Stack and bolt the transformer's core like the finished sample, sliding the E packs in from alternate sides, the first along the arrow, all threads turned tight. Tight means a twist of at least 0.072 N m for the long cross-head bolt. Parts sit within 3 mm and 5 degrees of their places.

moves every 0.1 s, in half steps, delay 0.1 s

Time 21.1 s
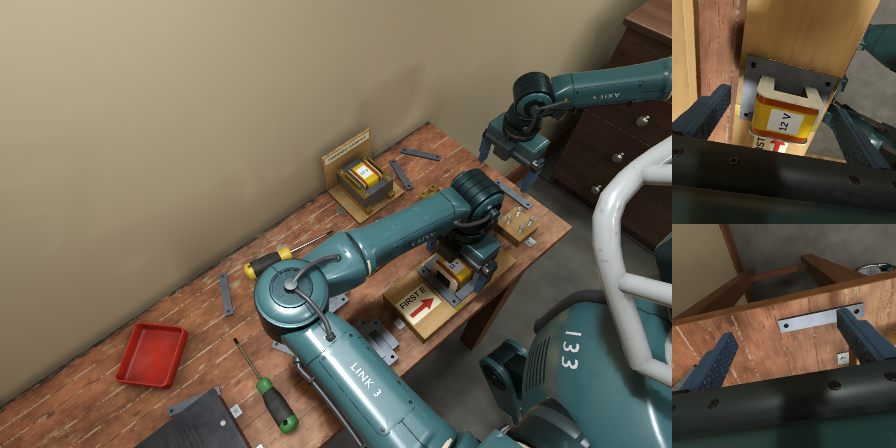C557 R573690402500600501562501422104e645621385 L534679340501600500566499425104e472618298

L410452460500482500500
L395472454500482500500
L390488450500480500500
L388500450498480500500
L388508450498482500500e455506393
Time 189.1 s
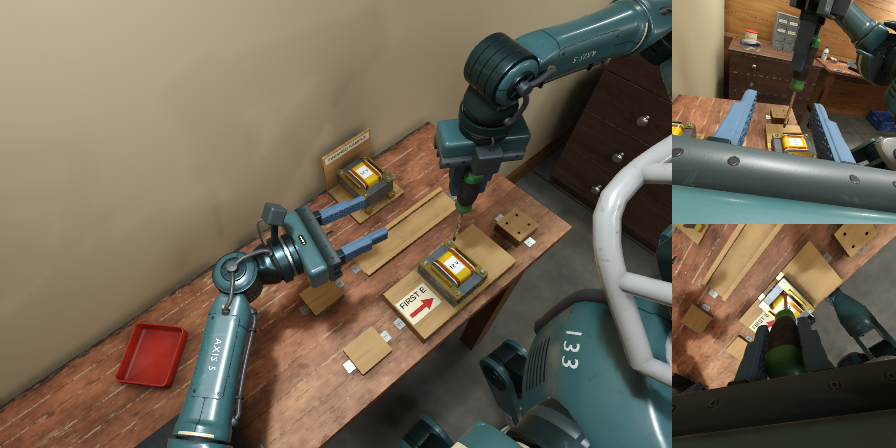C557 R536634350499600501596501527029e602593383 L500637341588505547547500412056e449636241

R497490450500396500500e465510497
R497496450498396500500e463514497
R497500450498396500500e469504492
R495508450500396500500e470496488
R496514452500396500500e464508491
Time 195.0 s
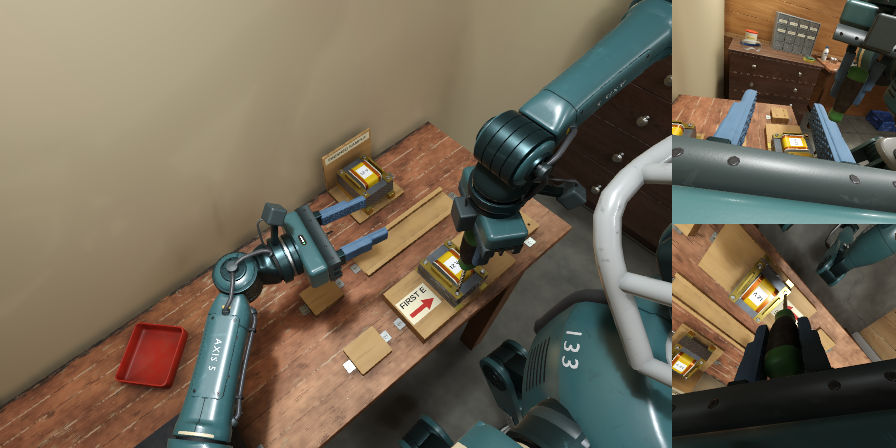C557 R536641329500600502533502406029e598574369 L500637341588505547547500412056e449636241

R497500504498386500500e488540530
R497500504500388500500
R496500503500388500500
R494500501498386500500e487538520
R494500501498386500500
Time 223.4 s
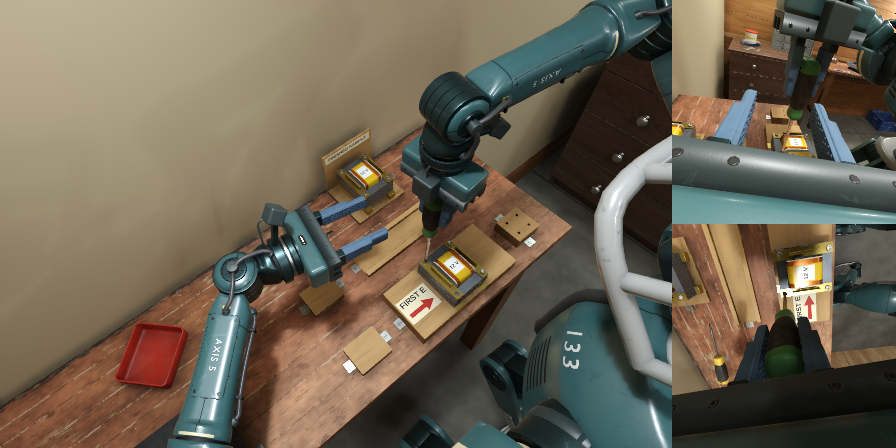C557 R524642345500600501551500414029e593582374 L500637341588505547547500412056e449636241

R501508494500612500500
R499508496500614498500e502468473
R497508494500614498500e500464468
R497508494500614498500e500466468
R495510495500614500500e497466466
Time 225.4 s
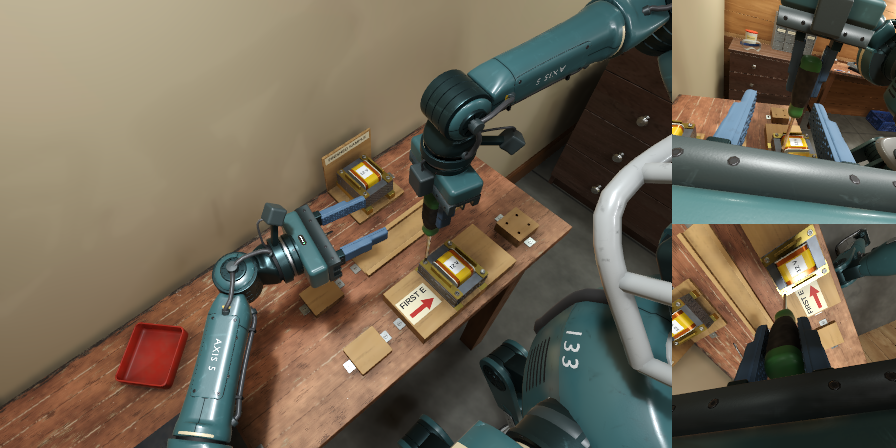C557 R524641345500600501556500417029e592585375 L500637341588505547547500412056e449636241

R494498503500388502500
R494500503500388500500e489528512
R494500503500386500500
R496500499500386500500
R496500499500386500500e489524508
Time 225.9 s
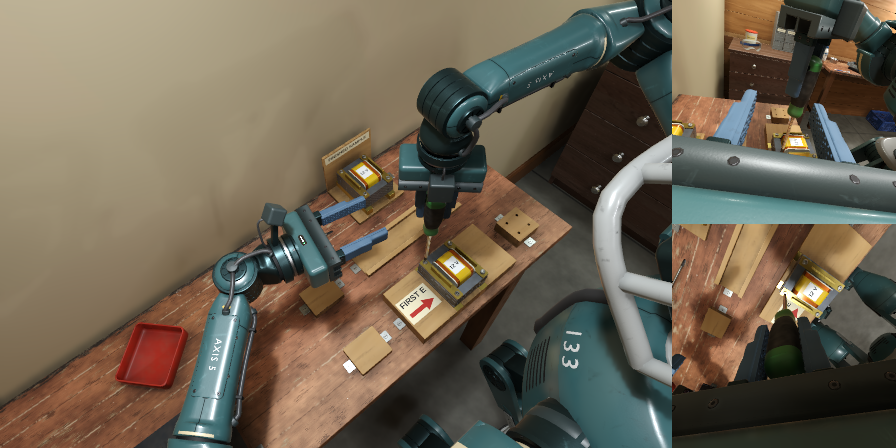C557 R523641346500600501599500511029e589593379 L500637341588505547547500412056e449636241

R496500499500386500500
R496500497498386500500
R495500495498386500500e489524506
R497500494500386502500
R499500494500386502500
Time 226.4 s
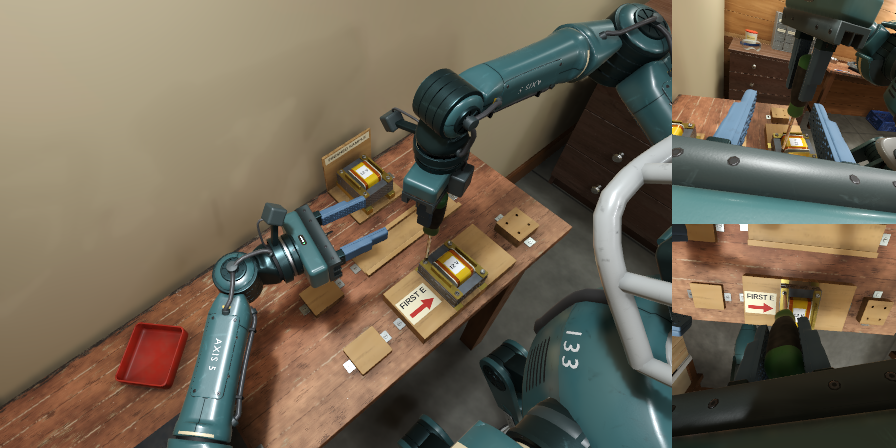C557 R522641345500600501537500593029e586600381 L500637341588505547547500412056e449636241

R499502496500394500500
R499508496500436500500e494512501
R500514498500478500500e500504502
hold
R500506500
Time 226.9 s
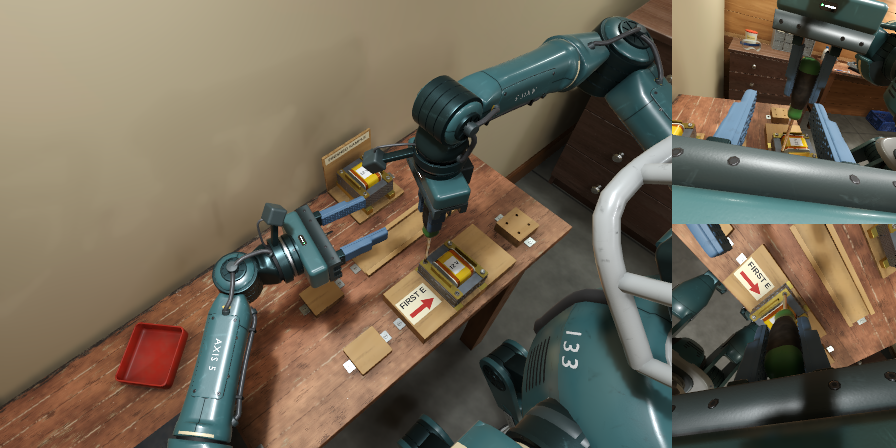C557 R522642344500600500476500597029e585603381 L500637341588505547547500412056e449636241

hold
hold
R501506504500548500500
R501506506500596500500
R501506506500614500500
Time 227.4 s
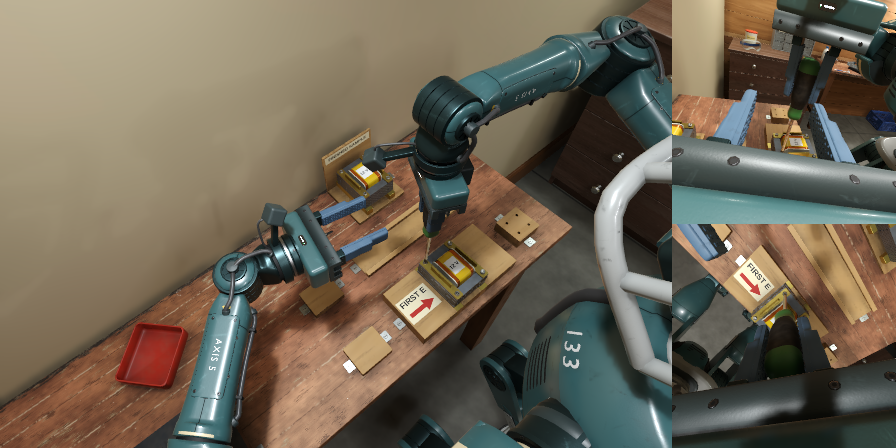C557 R522642344500600500500500600029e586602381 L500637341588505547547500412056e449636241

R503506506502616498500e509476495
R503506506500616498500
R505506505500616498500
R504506503500616498500e511474492
R506508501502618498500
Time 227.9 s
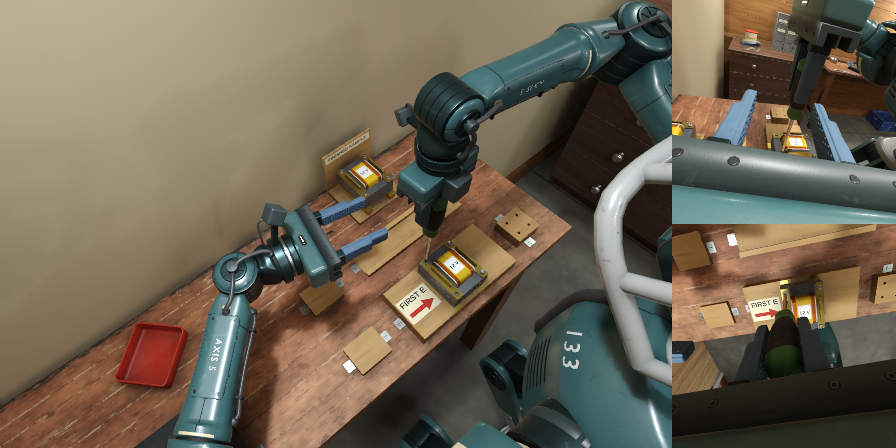C557 R522642346500600501588500548029e589595380 L500637341588505547547500412056e449636241

R506508499502618498500
R506508499500616498500e511472490
R506508499500616498500e511470488
R506508497500616500500e511472488
R505508495500616500500e508472487
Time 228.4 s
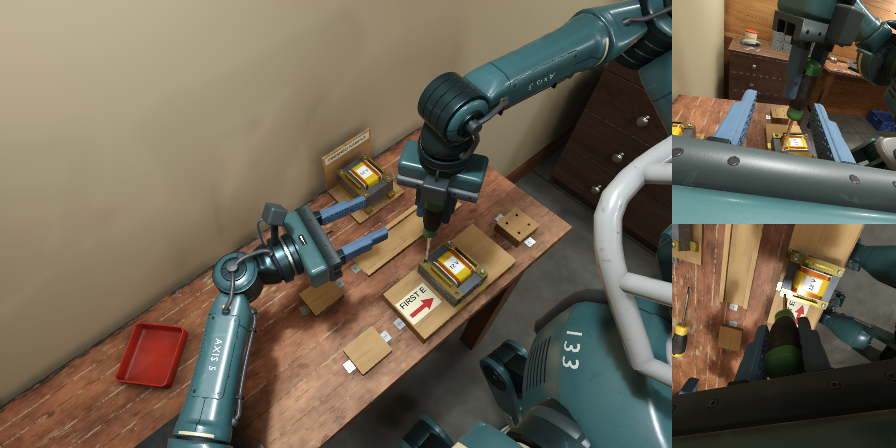C557 R524642346500600501583501444029e592587377 L500637341588505547547500412056e449636241

R503508496500616498500e506470483
R501508494500616498500e503470479
R501508494500616498500e503468477
R499508494500616498500e503468477
R499506494500616498500e500468474
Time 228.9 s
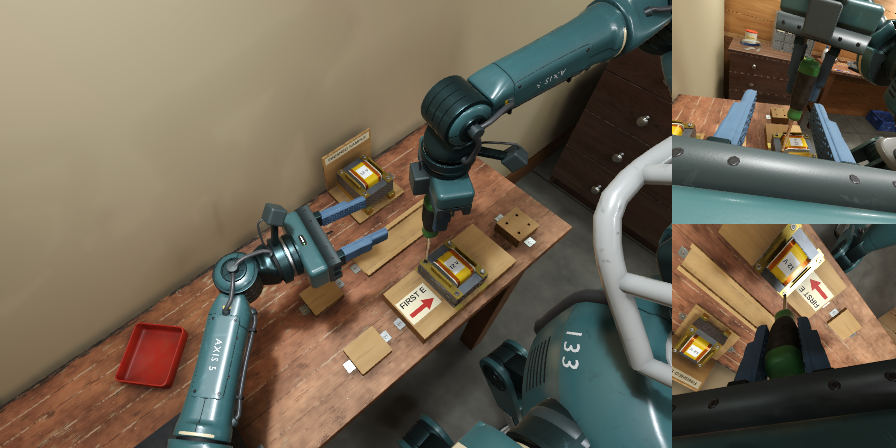C557 R524643344500600501490501401029e593578371 L500637341588505547547500412056e449636241

R497506494500616500500
R495508495500616500500
R496508497500616498500
R494506499500608498500e495466462
R496500499500568500500
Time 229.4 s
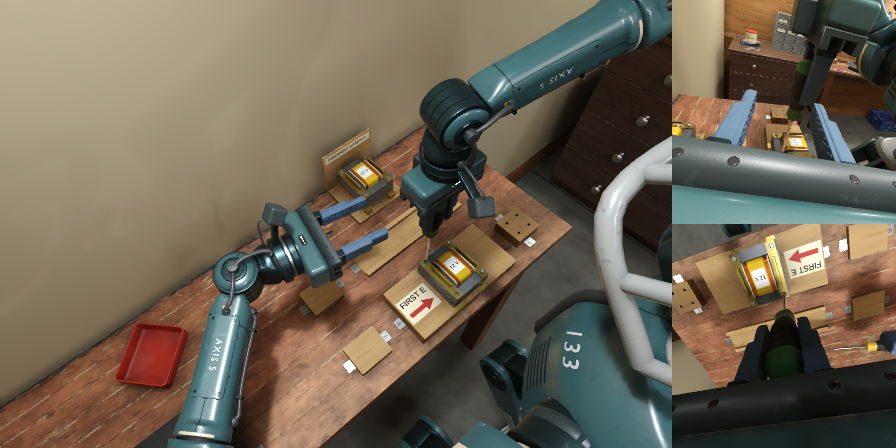C557 R523642343500600501408500462029e593569362 L500637341588505547547500412056e449636241

R500492500500518500500
R502490502500458500500
R504494501498410500500
R504500501498390500500
R504500503498388502500
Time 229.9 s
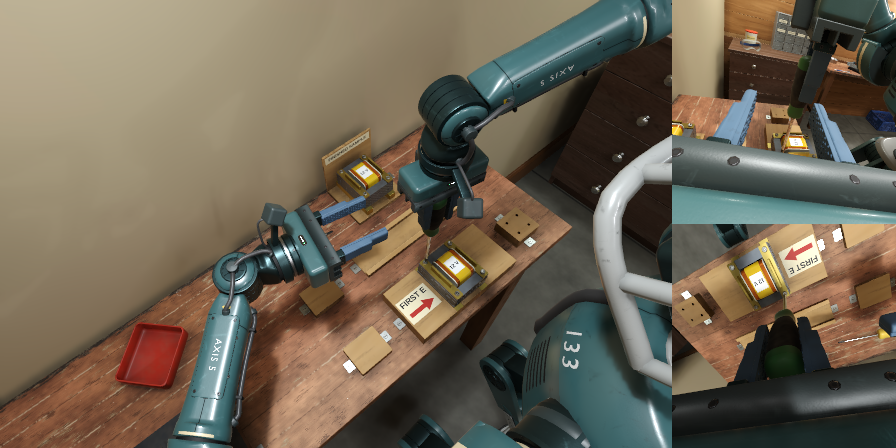C557 R524641344501600500421501439029e593574367 L500637341588505547547500412056e449636241

R503498506500388502500e502530528
R503498506500386502500
R501500506500386500500
R499500506500386500500e495532523
R499500506498386500500
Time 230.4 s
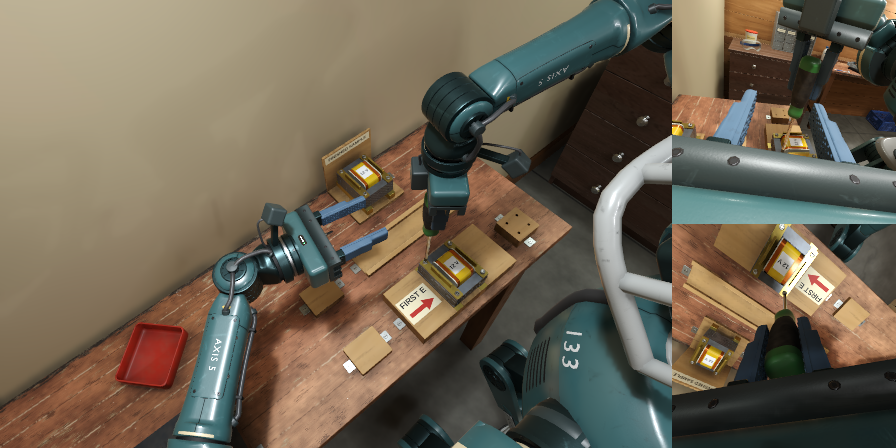C557 R524641345500600501516501401029e593583374 L500637341588505547547500412056e449636241

R499500504498388500500
R497500504500388502500e494526513
R494500503500386502500
R496500501500386500500
R494500501500386500500
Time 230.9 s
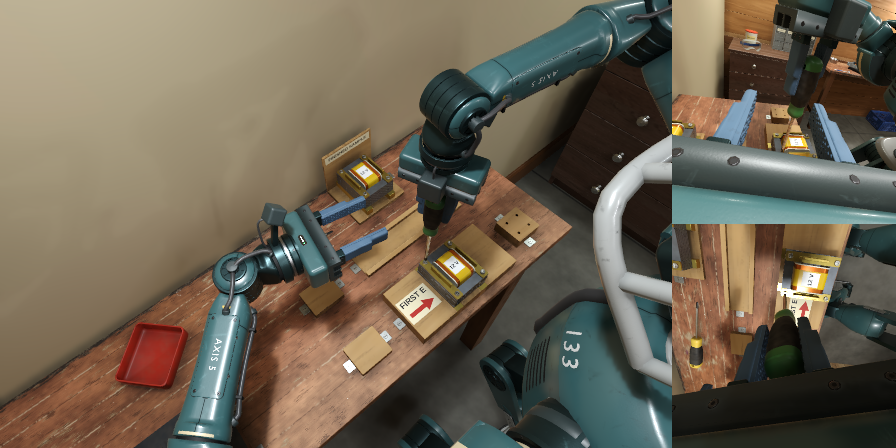C557 R524641346500600501595500468029e590591378 L500637341588505547547500412056e449636241

R494500501500386500500e489524508
R496500499500386500500
R496498497498386500500
R496500497498386500500e491522505
R496500497500386500500
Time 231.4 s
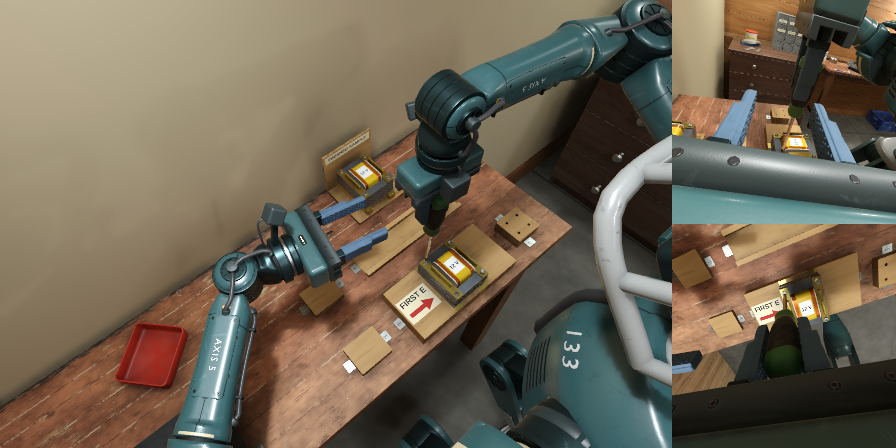C557 R522641346500600500572500569029e587598380 L500637341588505547547500412056e449636241

R497500494500388502500
R499500494500386502500
R501500494500394500500
R499508496500434500500e494510501
R500514498
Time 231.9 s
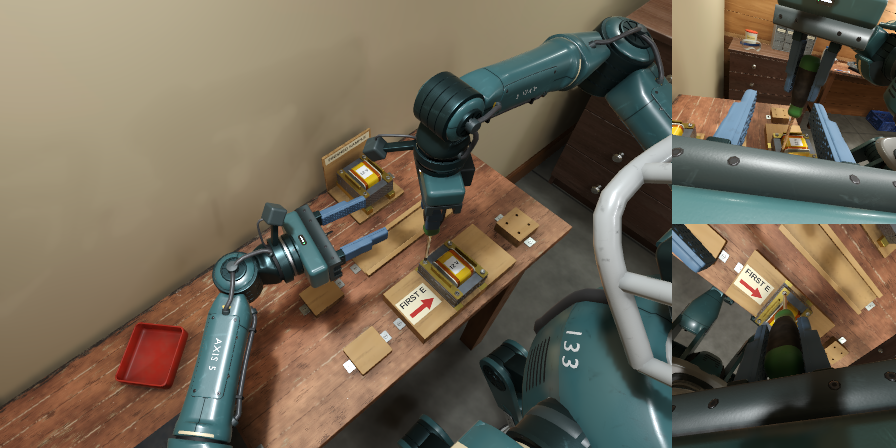C557 R522642344500600501480499598029e585604381 L500637341588505547547500412056e449636241

R500510500
R500504500500500500500
hold
hold
R501506504500548500500
R499506506500598500500
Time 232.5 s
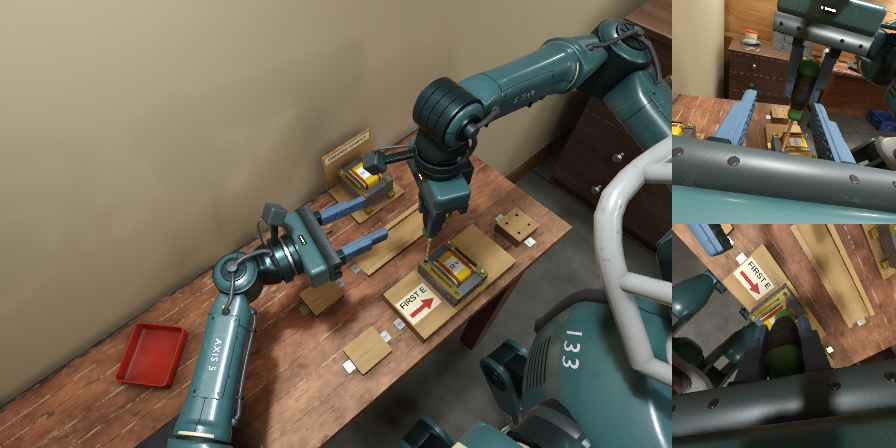C557 R522643344500600501480499598029e585604381 L500637341588505547547500412056e449636241

R501506506500614498500
R501506506500616498500e512478496
R503506506500616500500
R504506503500616500500
R504506503500616498500
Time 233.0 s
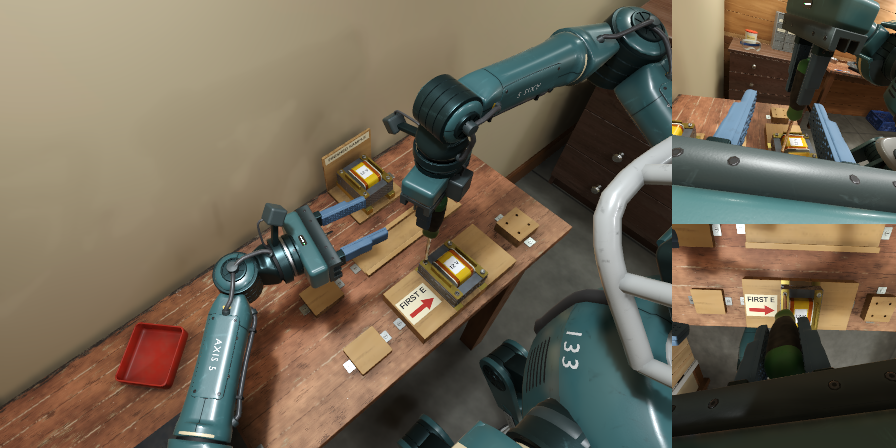C557 R522643346500600501576500565029e588598380 L500637341588505547547500412056e449636241

R504506501500616498500e513472494
R506506501500616498500
R506506499500616500500
R506506497500616500500
R506506497500616498500e508470487
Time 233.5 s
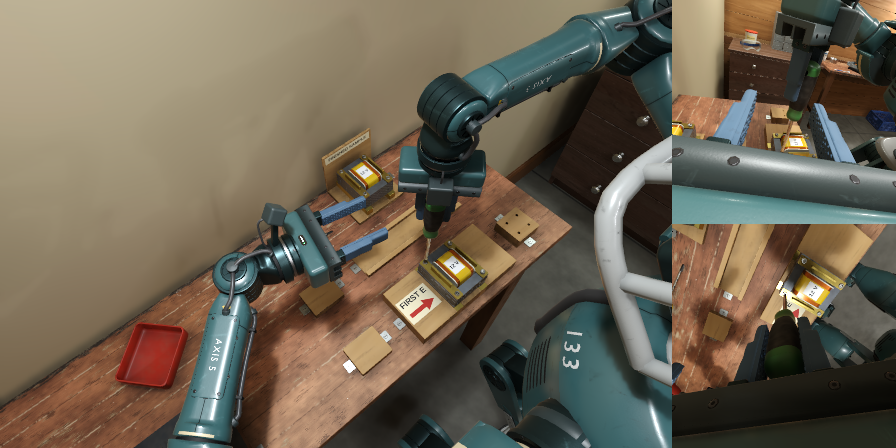C557 R524643346500600501593501463029e591591378 L500637341588505547547500412056e449636241

R503506496500616498500
R503508496500616498500
R501508494500616500500
R501508494500616500500e505466479
R499508494500616498500e503462475
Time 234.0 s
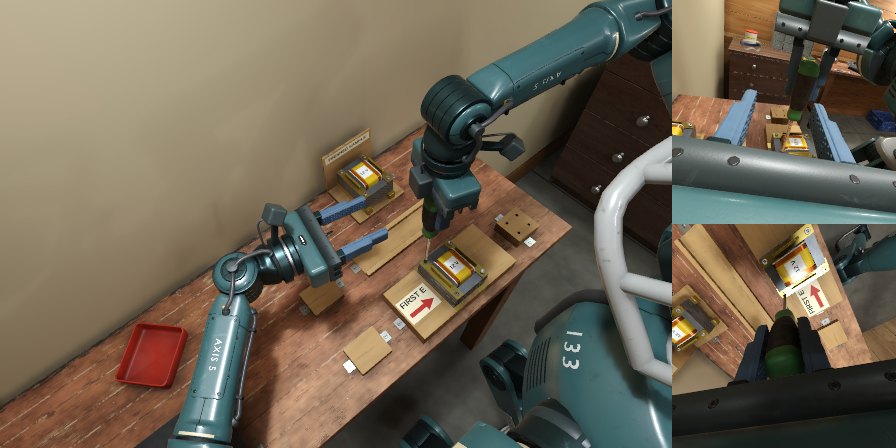C557 R525643345500600501511501401029e593582374 L500637341588505547547500412056e449636241

R497508494500616498500e500466474
R497508494500616500500e500468472
R495508495500616500500e500468470
R496508497500616500500e496468468
R494508499500608500500e496470468
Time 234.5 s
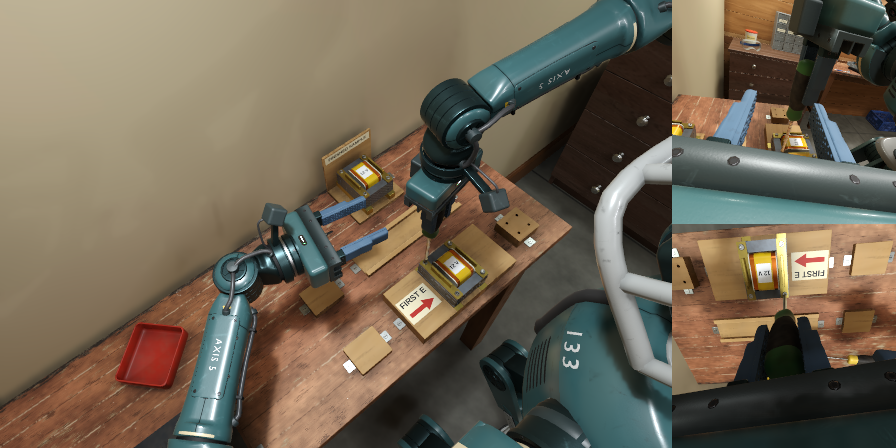C557 R524643344500600501417501444029e593573366 L500637341588505547547500412056e449636241

R496500499500568500500
R498494500500518500500
R502492502500458500500
R504494501498410500500
R504498503498390500500
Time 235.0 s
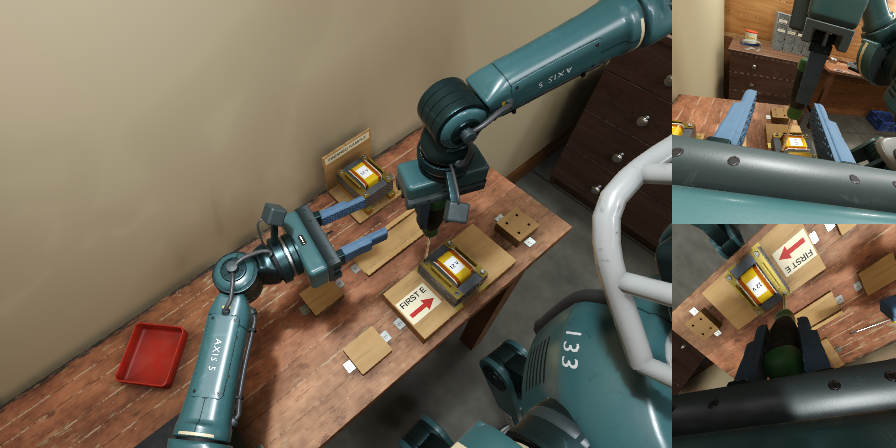C557 R524642343500600501410501457029e593573366 L500637341588505547547500412056e449636241

R505500505500388502500e502532530
R504500503500388502500
R501498504498388500500
R499500506498386500500e495532523
R499500506500386502500
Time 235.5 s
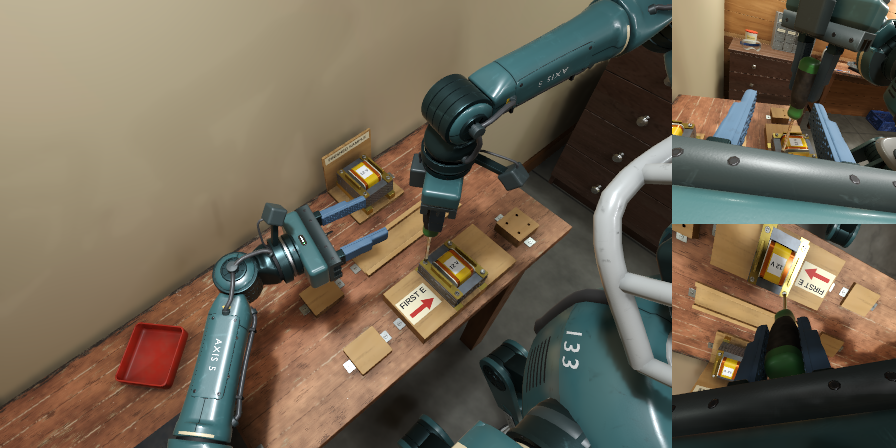C557 R524642345501600500495500400029e593583374 L500637341588505547547500412056e449636241

R501500504500386502500
R499500504500388500500
R497500504500388500500e492528513
R494500503500386500500
R494500503500386500500
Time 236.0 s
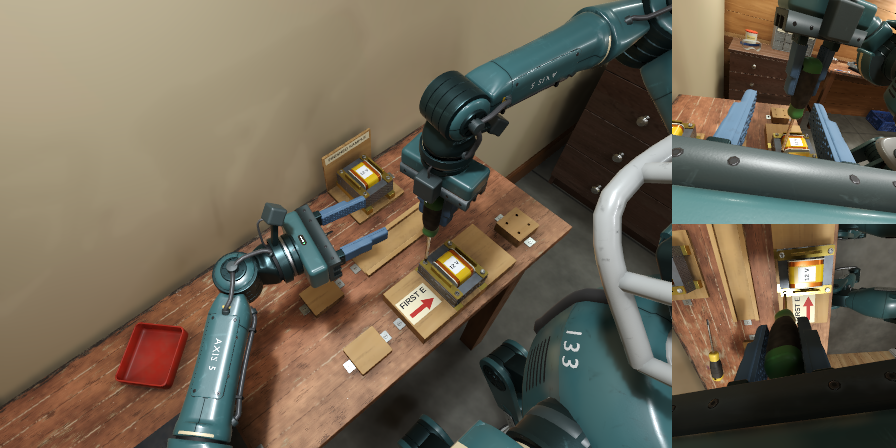C557 R524642346500600501586501448029e590591378 L500637341588505547547500412056e449636241

R496500501498386500500e493524509
R496498501498386500500
R494498499500388502500
R494500497500386500500
R496500497500386500500e488520504
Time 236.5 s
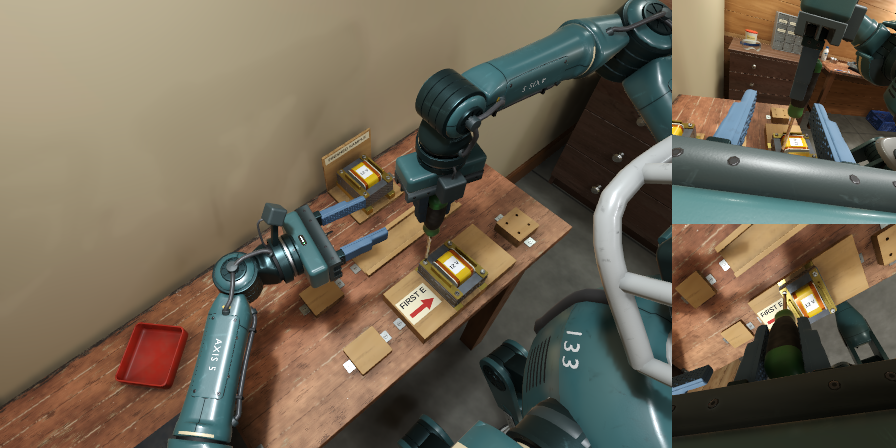C557 R522642346500600501586500551029e587599380 L500637341588505547547500412056e449636241

R497500496500386500500
R499500494500386502500
R499500494500386500500
R499502496500394500500e492516501
R499508496500434500500
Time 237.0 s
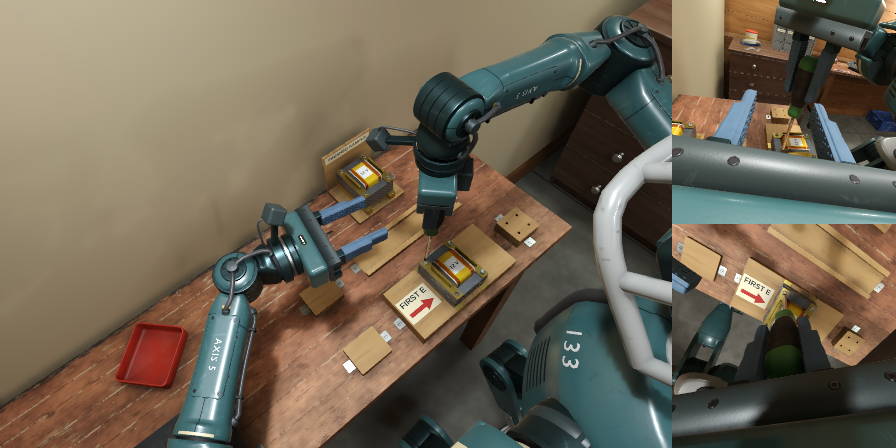C557 R522642344500600501495499600029e585604381 L500637341588505547547500412056e449636241

R500514498500478500500
hold
R500506500
hold
hold
R501506504500548500500
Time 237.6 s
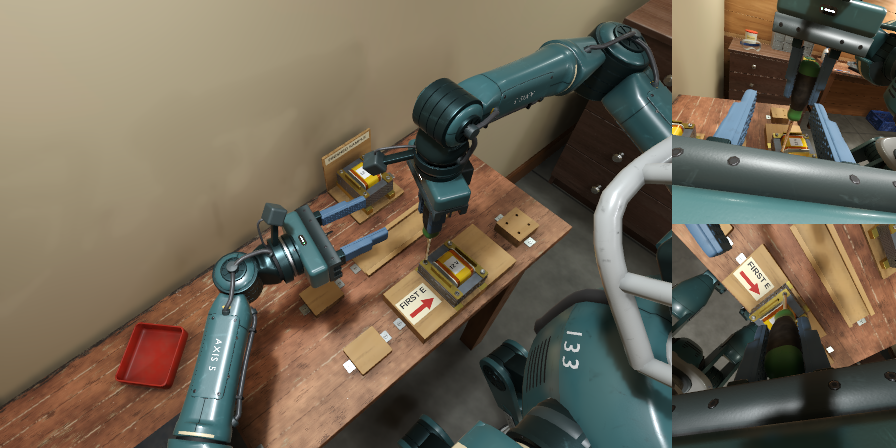C557 R522643344500600501476499597029e584605381 L500637341588505547547500412056e449636241

R501506506500596500500
R501506506500614498500
R501506506500616498500e512478498
R503506506500616500500
R504506503500616500500
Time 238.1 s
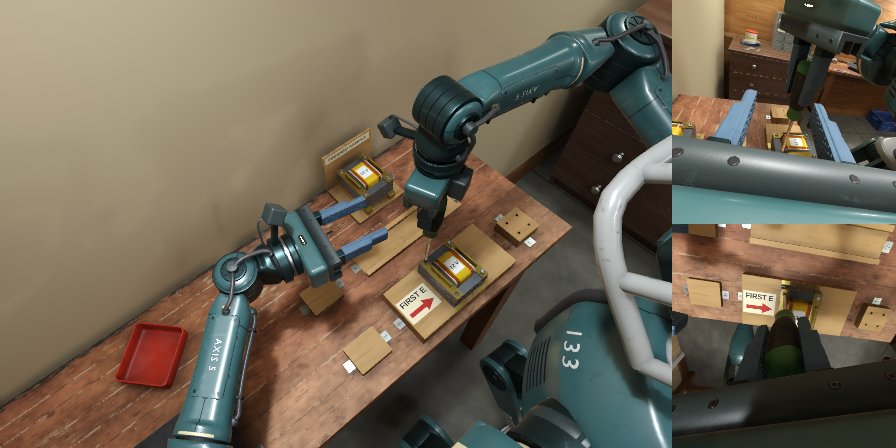C557 R522643345500600501568500573029e587600381 L500637341588505547547500412056e449636241

R504506503500616498500
R504506501500616498500e513474494
R506506501500616500500
R506506499500616500500
R506506497500616498500
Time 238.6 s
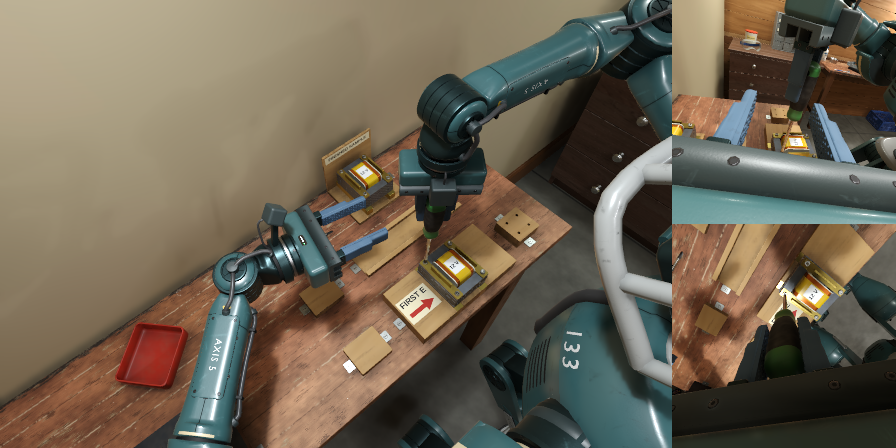C557 R524643346500600501597501474029e590594379 L500637341588505547547500412056e449636241

R504506497500616498500e509470489
R503506496500616498500
R503506496500616500500
R503506494500616500500
R501506494500618500500e505466479
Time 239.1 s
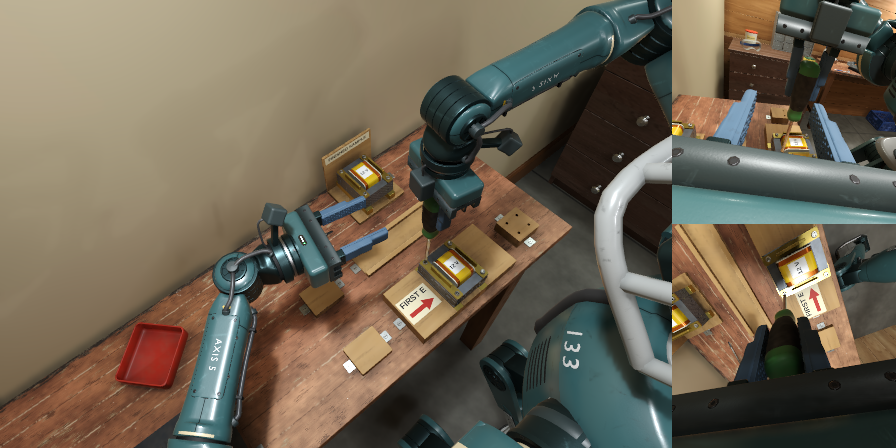C557 R525643345500600501522501403029e592586376 L500637341588505547547500412056e449636241

R499506494500618498500
R497508494500616498500
R497508494500614498500
R497508496500616500500e500464472
R496508497500616500500e499462466
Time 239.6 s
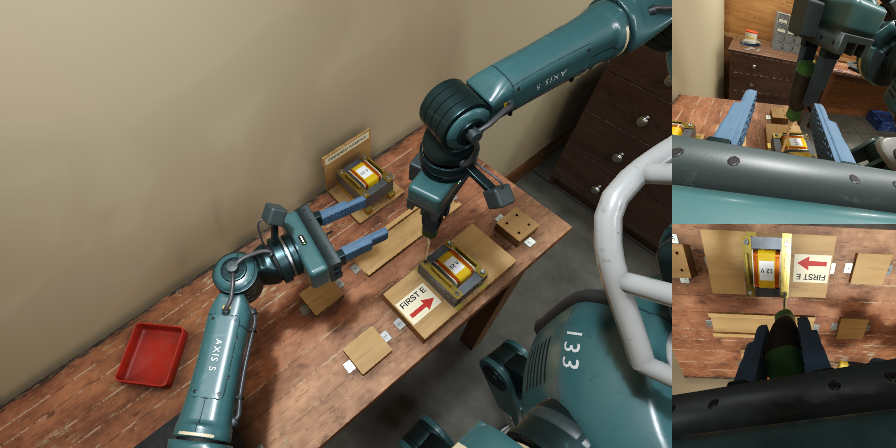C557 R524643344500600501424500435029e593576369 L500637341588505547547500412056e449636241

R496506497500608498500
R496500499500568498500
R500492500500518500500
R502490502500458500500
R504494501498410500500
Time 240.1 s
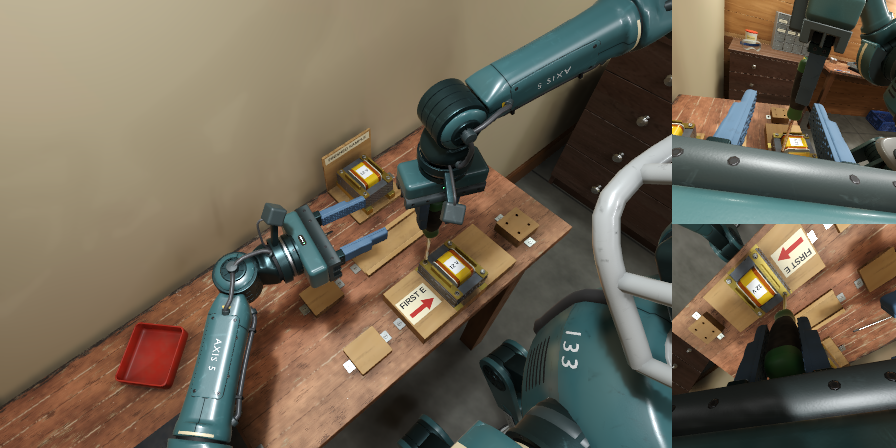C557 R524642343500600501406501466029e593573366 L500637341588505547547500412056e449636241

R504500503498392500500
R505500505500388502500e502530528
R503498504500386502500
R501500504498386500500
R501500506498388500500e497532521
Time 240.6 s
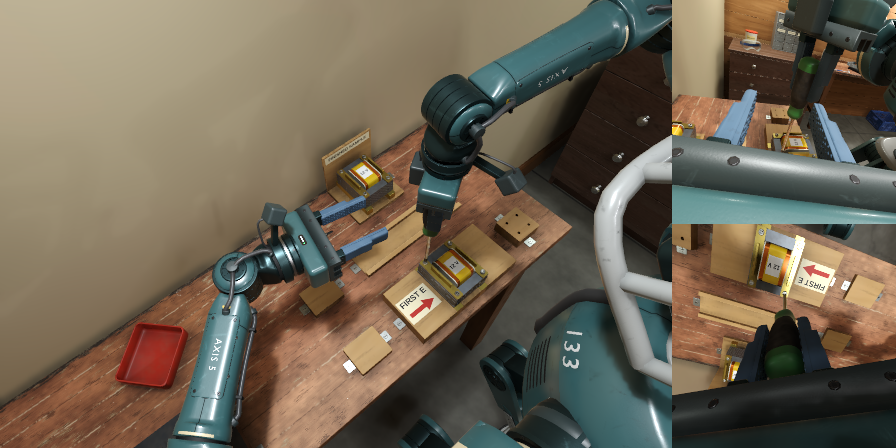C557 R524642344501600501484501401029e592583374 L500637341588505547547500412056e449636241

R501500506500388502500
R499500504500386502500
R497500504500386500500
R497500504500386500500e491526511
R497500504498386500500
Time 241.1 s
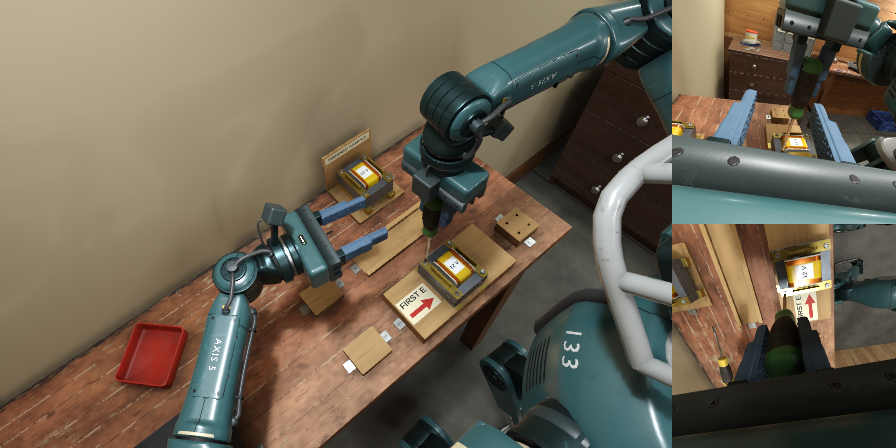C557 R524642346500600501580501440029e591591378 L500637341588505547547500412056e449636241

R496498503498386500500
R494500501500388502500e489524508
R494500499500388502500
R496500499500386500500
R496500499500386500500e488522504
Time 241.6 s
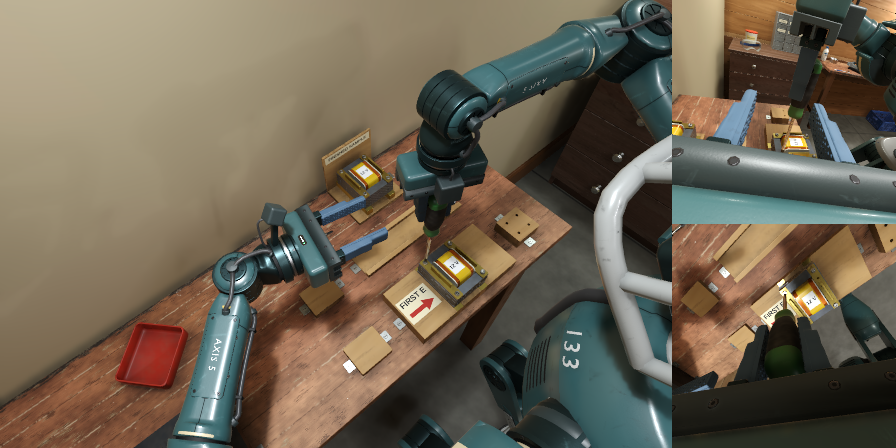C557 R523642346500600501591500542029e588599381 L500637341588505547547500412056e449636241

R496500497500386500500
R495500495500386500500
R497500494500386500500e490518501
R499500494500386502500
R499500494500394502500
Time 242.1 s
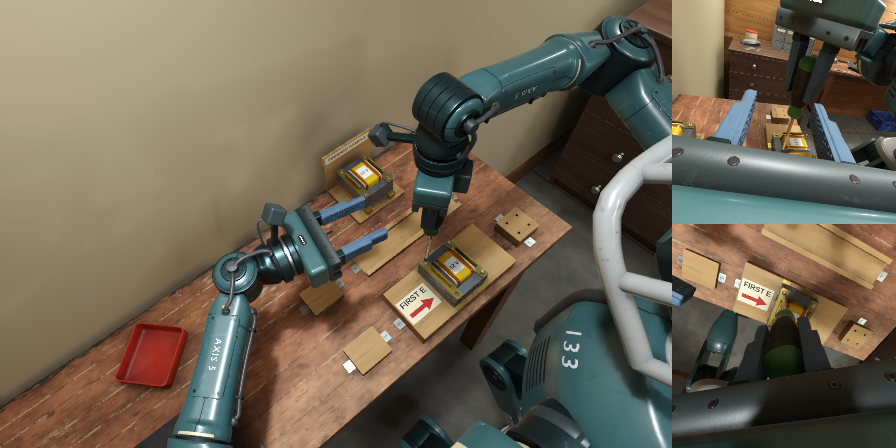C557 R522642344499600501505499600029e585604381 L500637341588505547547500412056e449636241

R499508496500434500500
R500514500
R500510500
R500504500500500500500
hold
hold
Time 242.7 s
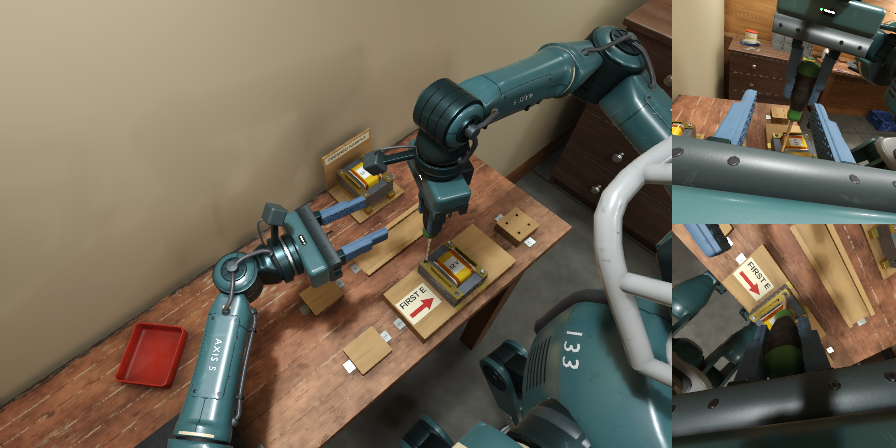C557 R522643344500600501476499597029e584607382 L500637341588505547547500412056e449636241

R501506504500550500500
R501506506500598500500e512482500
R501508506500614498500
R501508506500614498500
R503508506500616498500
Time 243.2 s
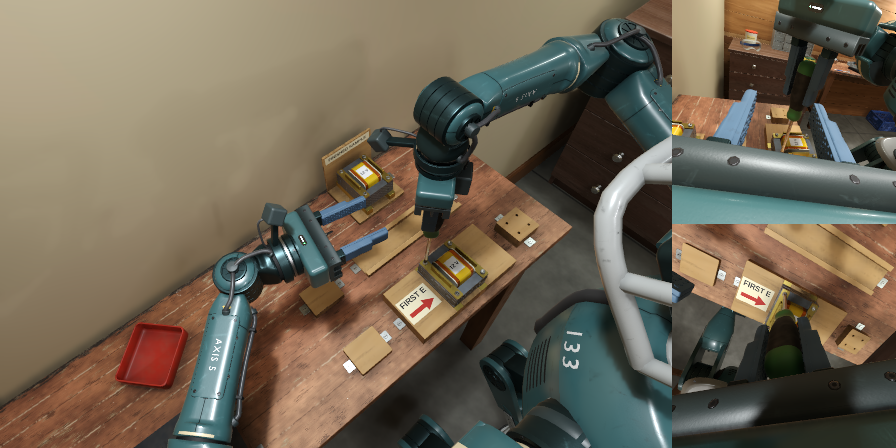C557 R522643345500600501542499591029e586603381 L500637341588505547547500412056e449636241

R505508505500616500500e514478498
R504508503500616500500e514478498
R504508501500616498500e512478496
R506508501500616498500e511476494
R506508499500616500500e511476494
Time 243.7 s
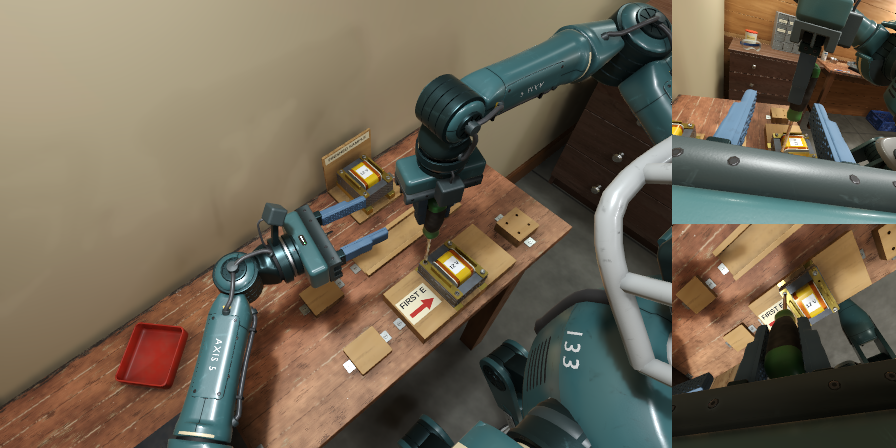C557 R523643346500600501600500506029e589596380 L500637341588505547547500412056e449636241

R506508497500616500500e511474492
R504508497500616498500
R503508496500616498500
R503508496500616500500
R501508496500616500500
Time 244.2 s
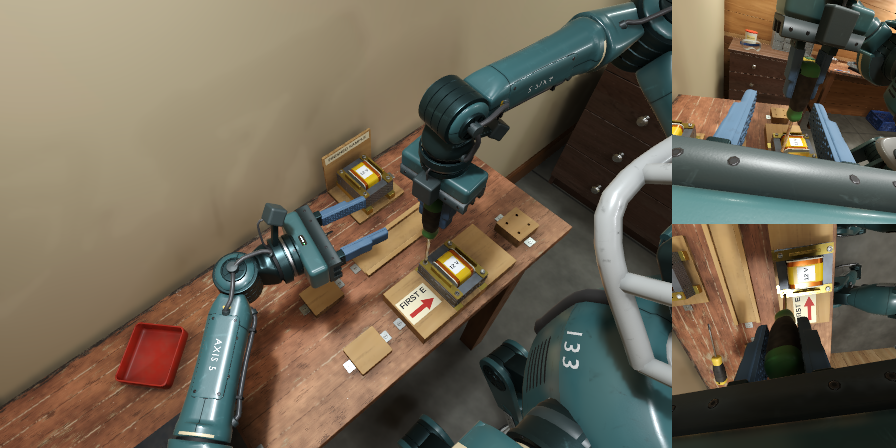C557 R524643345500600501552501415029e591589378 L500637341588505547547500412056e449636241

R499508496500616500500e506468483
R499508494500616498500e503464479
R497508494502618500500e503466477
R497508494502616500500e501468478
R496510497500616500500e501470476
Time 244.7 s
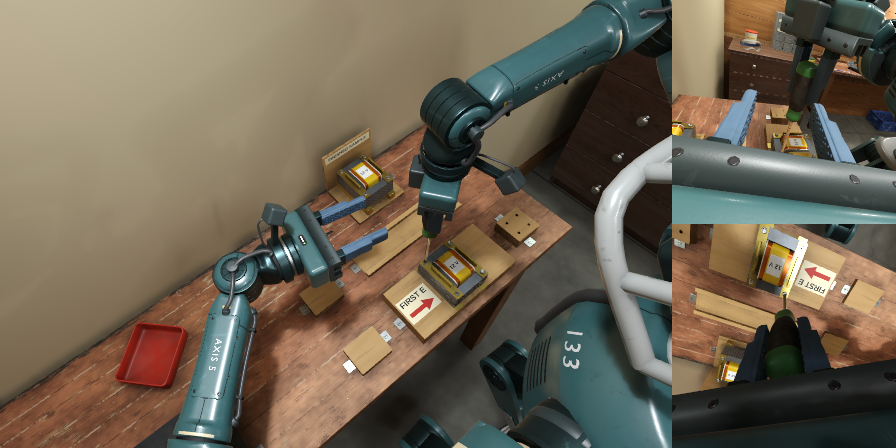C557 R524643344500600501449501414029e592580372 L500637341588505547547500412056e449636241

R496510499500616500500e500468472
R494508499500608500500e498470472
R496502501500568500500
R498494500500518500500
R502492502500458500500
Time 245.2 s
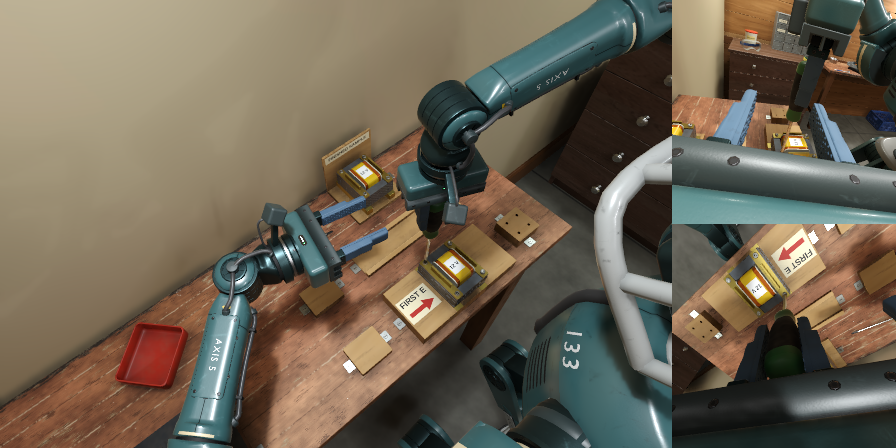C557 R523643343500600500402500479029e593574367 L500637341588505547547500412056e449636241

R504494501500412500500
R504500503500392500500
R505500505498388502500e501532526
R503498506498386502500
R503498504500386500500
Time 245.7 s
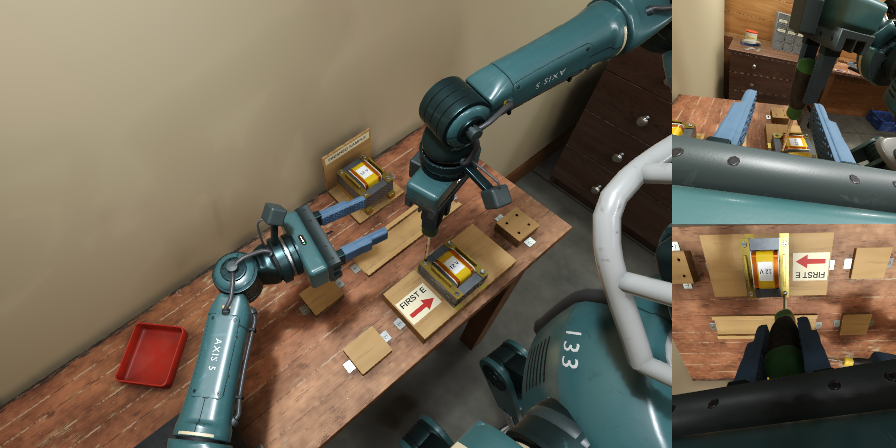C557 R524642344500600500453500412029e593582374 L500637341588505547547500412056e449636241

R501500504500386500500
R499500506498386500500e496528517
R499500506498388500500
R499500504500388502500
R497500504500386502500
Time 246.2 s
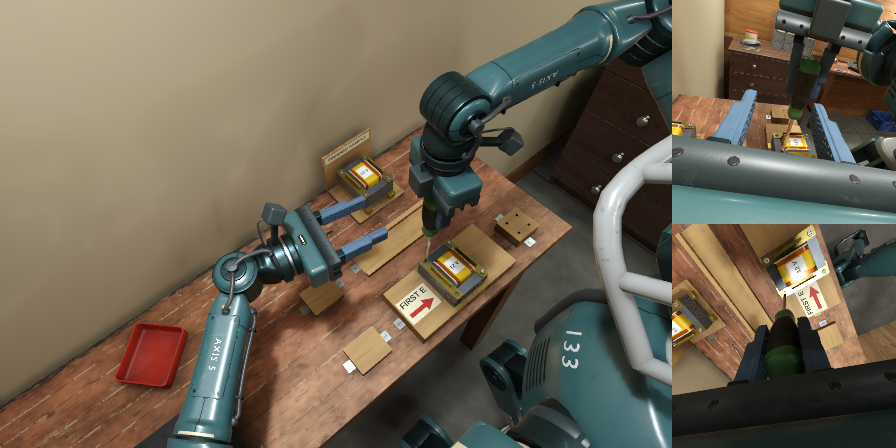C557 R524642345501600501556500417029e591591378 L500637341588505547547500412056e449636241

R494500503500386500500e491526509
R494500501500386500500
R496500501500386500500
R496500501498386500500e491524507
R494500499498386500500
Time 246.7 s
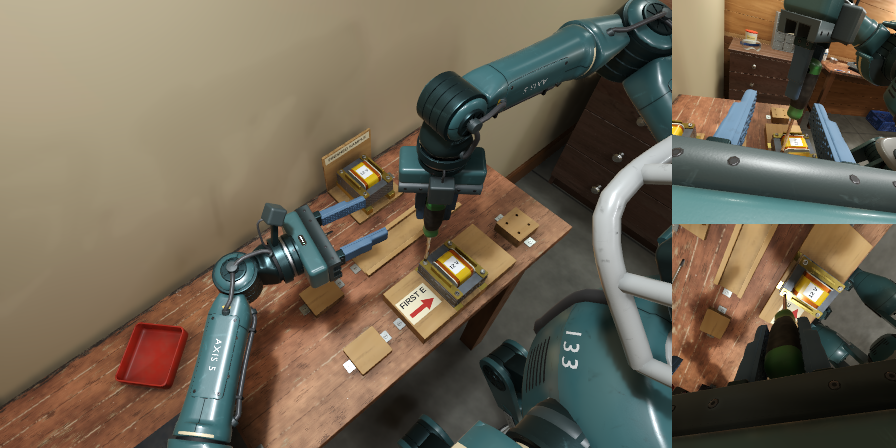C557 R523642346500600501599500511029e588598381 L500637341588505547547500412056e449636241

R494500497500388502500
R496500497500388502500
R497500496500386500500e490518501
R497500494500386500500e494500497
R499500494500386500500e497494496
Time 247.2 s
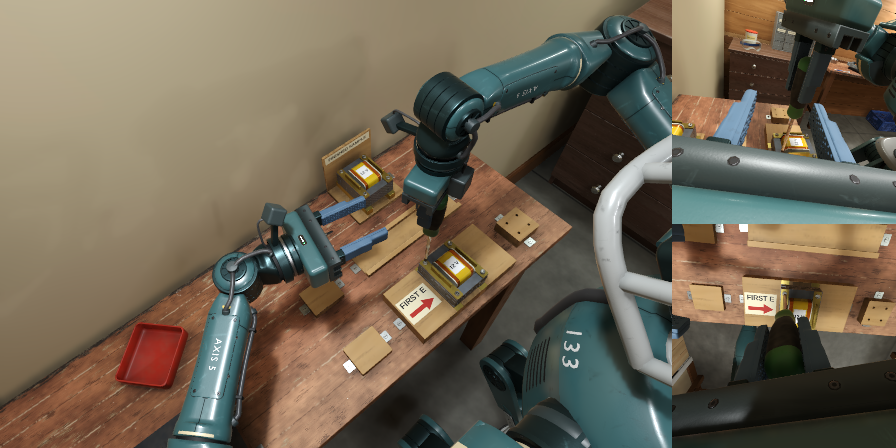C557 R522642345500600501537499593029e585603381 L500637341588505547547500412056e449636241

R501500494500394500500
R499508496500434500500
R500514498500476500500
R500510500
hold
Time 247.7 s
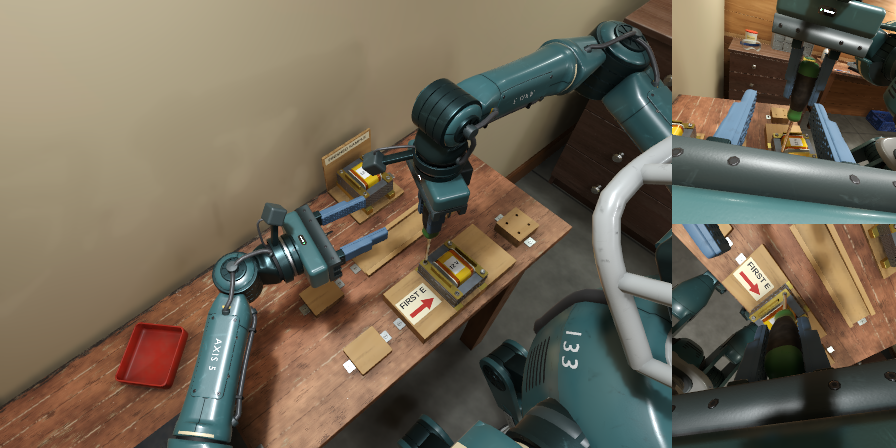C557 R522643344500600501476499597029e585605381 L500637341588505547547500412056e449636241

hold
hold
R501506504500550500500e506488499
R501506506500598500500
R501506506500614500500
